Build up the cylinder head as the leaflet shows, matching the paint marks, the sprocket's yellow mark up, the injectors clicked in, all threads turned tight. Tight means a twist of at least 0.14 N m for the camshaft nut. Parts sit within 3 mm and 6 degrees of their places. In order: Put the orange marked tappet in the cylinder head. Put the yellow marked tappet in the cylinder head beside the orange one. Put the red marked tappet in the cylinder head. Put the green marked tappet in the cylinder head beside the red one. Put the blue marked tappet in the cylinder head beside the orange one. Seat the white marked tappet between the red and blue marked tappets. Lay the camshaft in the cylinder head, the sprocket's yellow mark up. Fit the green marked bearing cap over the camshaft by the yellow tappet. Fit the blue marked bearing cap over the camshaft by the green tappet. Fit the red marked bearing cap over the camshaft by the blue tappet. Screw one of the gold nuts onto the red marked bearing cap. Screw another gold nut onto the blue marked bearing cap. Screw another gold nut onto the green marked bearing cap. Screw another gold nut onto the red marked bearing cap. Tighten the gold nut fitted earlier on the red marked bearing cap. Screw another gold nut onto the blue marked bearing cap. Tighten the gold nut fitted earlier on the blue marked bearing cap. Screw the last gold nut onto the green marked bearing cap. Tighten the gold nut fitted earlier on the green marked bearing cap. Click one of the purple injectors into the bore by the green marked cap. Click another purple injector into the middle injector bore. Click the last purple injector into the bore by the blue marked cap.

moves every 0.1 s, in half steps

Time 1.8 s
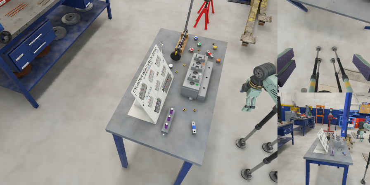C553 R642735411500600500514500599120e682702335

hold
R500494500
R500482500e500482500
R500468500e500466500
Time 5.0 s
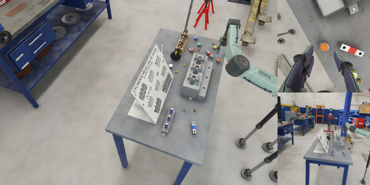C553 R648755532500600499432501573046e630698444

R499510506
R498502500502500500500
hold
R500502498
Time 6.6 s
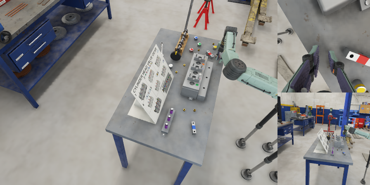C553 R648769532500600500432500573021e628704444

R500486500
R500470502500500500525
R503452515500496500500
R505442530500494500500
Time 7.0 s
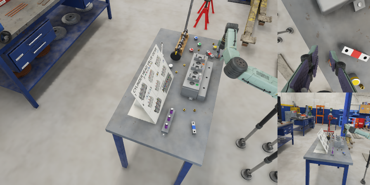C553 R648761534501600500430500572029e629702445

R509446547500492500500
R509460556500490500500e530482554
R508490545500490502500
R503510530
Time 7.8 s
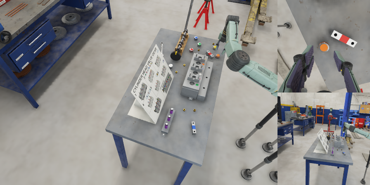C553 R650756545500600500426500567046e635700456

R498516500
R498532500
R500540500
R500538500
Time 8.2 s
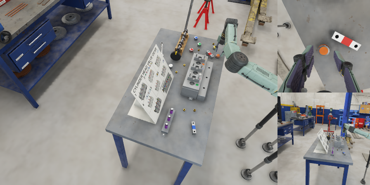C553 R650763545500600500426500567046e634703456

R500536500
R500530500500498500476e498506500
R500520500
hold
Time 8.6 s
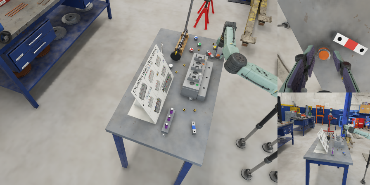C553 R650768545500600500425500566038e633705456

R500502498
hold
hold
hold
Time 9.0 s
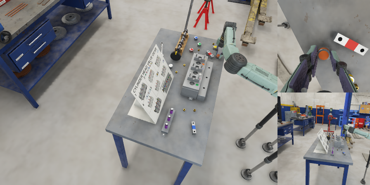C553 R650768545500600500425500566029e633705456

hold
R500500500500500500490
hold
hold
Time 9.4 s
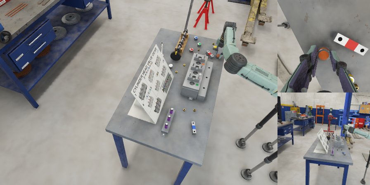C553 R650768545500600500425500566029e633705456

R500488500
R500476500
R500464500
R498456500
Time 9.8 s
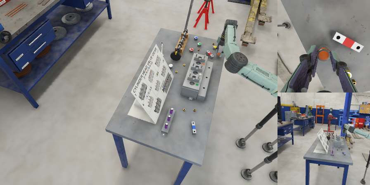C553 R650764545500600500425500567029e633703456

R484440488
R467428476e498466473
R448418461500498498500e494460457
R438416450500496498500e491462451
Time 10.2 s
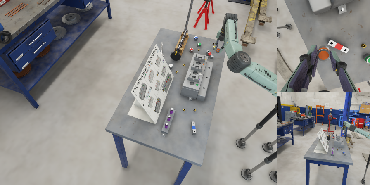C553 R643749540500600501425500566029e633697450

R429418444498496500500e494466449
R425420443498496501500e497468452
R423422443e498470454
R420424438500496500500e498470454
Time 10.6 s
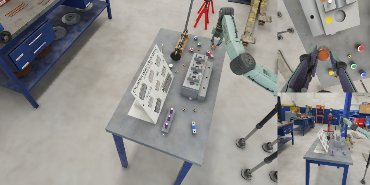C553 R625730526500600500423500564029e632690439

R417434435500494500500
R415450435
R409470431498496501500
R411494432498494500500
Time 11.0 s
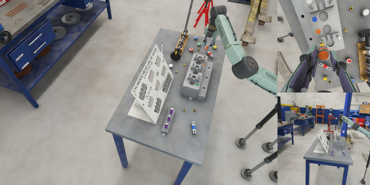C553 R609721513500600500421500561029e631687430

R435516452500496500500e490508465
R461526472
R486518489
R497508497
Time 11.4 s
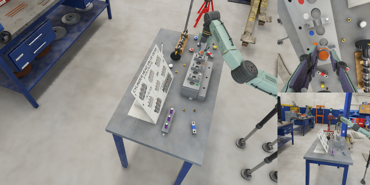C553 R599724505500600500420500560029e629689424

hold
hold
hold
R500530500
R500562500
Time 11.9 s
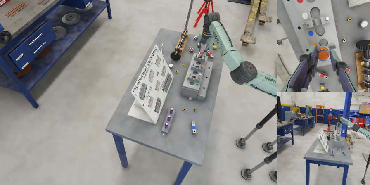C553 R600729506500600500420500560029e628690423

R498582500e484534482
R498580500e487530485
R500562498
R502536500
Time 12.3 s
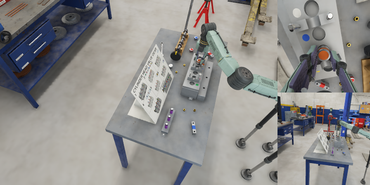C553 R599744505500600500420500560029e625697420

R500522500
R500518500
R500512500
hold
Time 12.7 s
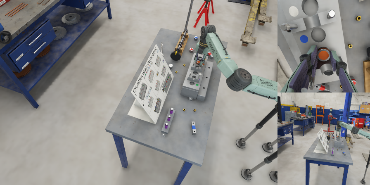C553 R600747506500600500420500560029e625699420

hold
R500502500500500500510
R500502500500500500508
hold
hold
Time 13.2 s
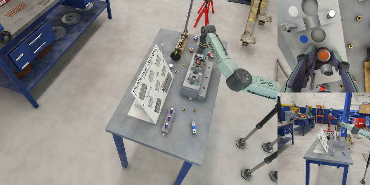C553 R600747506500600500420500560037e625699420

hold
hold
R500470500
R500440500
R500416500e515460514
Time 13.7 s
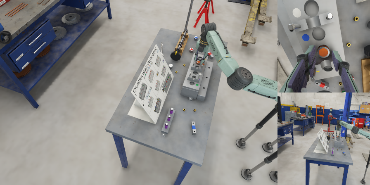C553 R599741505500600501420500560037e626696420

R501412502500502500509e518458519
R511426513500512500500e516466526
R524454528498526500500e514480536
R539476550498546500500
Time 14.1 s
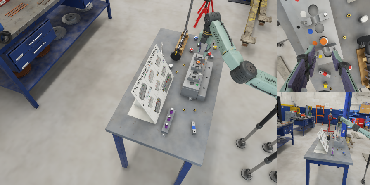C553 R602726508500600500426500567037e629689426

R554490568500562500500
R560502576500572500500
R562512578500574502500e513512567
R562522578500572500500e516516563
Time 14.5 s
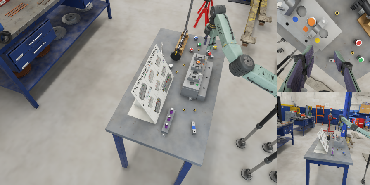C553 R612725522501600500461501592046e631691440

R564530579502574500500e517516568
R562538578500574500500
R562542576500572500500
R564548579502574500500
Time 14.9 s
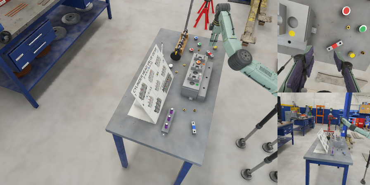C553 R627733541500600499521501598046e635696455

R562552578502574500500e529530569
R562552578500574500500e539524571
R562550576500574500500
R562556576502574500500
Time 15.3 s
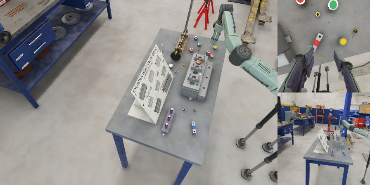C553 R640744558500600499570500572046e643703470

R557560573502568500500
R542556555500552500500
R525544533502532500500
R509524512
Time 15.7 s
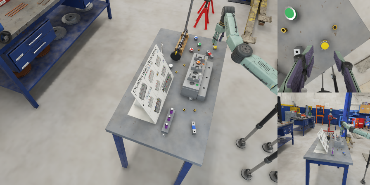C553 R649754569500600499591500542046e651710481

hold
R500498502500500500500
hold
R500500500
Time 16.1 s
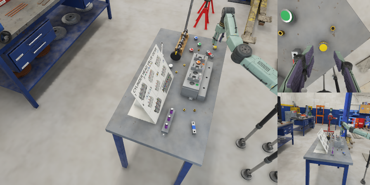C553 R650756570500600500592500539046e652710481

R498504500
R498516500
R498530500e493508496
R500538500
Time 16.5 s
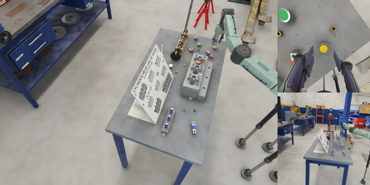C553 R650760570500600500592500539046e651712481

R500538500
R500538500
R498530500500500500476
R500518500
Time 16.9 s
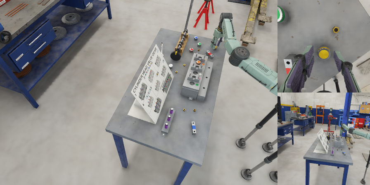C553 R650767570500600500592500539046e649715480

R502508500
hold
hold
hold
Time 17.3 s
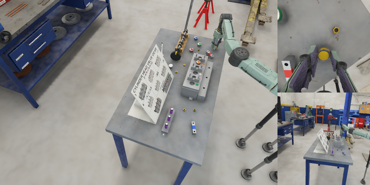C553 R650768570500600500592500539030e649716480

hold
hold
R500488500500500500490
R500474500
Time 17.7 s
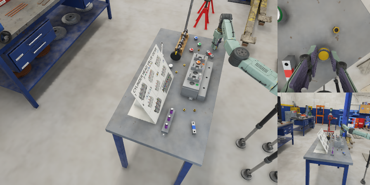C553 R650768570500600500592500539029e649716480

R500464500
R499458498
R489446487500506500500e498468491
R475436474500516500500e487460476
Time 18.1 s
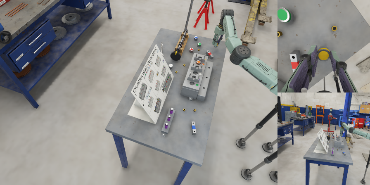C553 R650760570500600500592500538029e650711480

R461428456500526500500
R450424443500534500500
R443424435498538500500
R441428435498538500500
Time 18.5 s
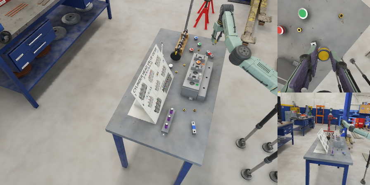C553 R639743558500600500599500515029e643703470

R441430435498538500500
R440432432500538500500e475464449
R438436430500540500500
R437442428498542500500
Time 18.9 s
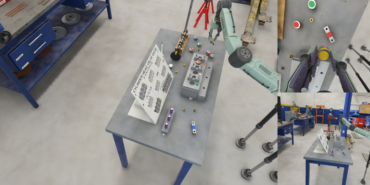C553 R626728543500600501599500486029e637696458

R434454425498546500500
R430466422500546500500e475486441
R429484419500546500500e472494434
R435504427498542500500e475506441
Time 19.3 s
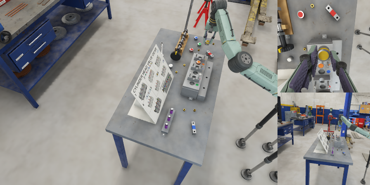C553 R613720528500600501591500458029e632694445

R453520448498532500500
R474526471500518500500
R490518489500508502500
R497506497
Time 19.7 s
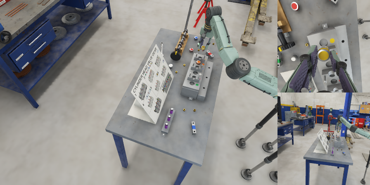C553 R605725518500600500580500440029e628697438

R500500500
R500500500500500500500
R500504500
R500530500
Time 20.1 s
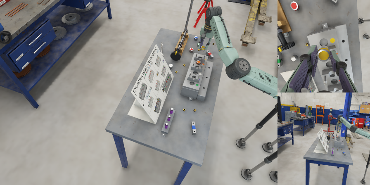C553 R605725518500600500580500440029e628697438

R500560500e488518481
R500580500e488516474
R500580500e489522479
R500560500
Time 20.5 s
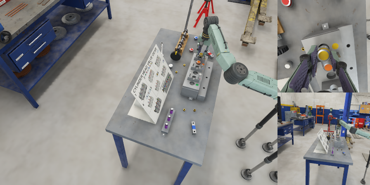C553 R605740518500600500580500440029e626702434

R500536500
R500522500
R500518500
R500512500
